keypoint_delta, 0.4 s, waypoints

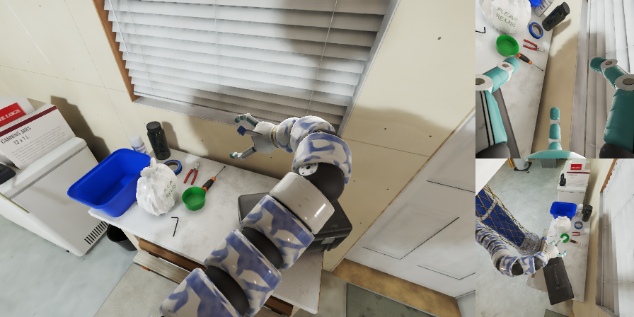R 21 413 525, -55 56 63, 53 -35 77, 112, tips 0 -64 147, 55 32 147, -55 32 147. Camera 864, 0 69 73, 100 0 0

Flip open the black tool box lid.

R603576393475436558564519502t500500500i500500500m500500500
